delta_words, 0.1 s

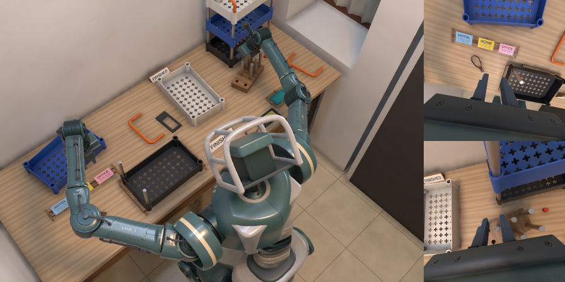R 145 1438 1403, -33 87 36, 72 -1 69, 24. L -424 1360 792, 0 100 0, 73 0 68, 27. Base. Camera 2317, 1 84 55, 100 -1 0

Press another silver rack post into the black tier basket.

R right 2 down 21 near 2 B500500500
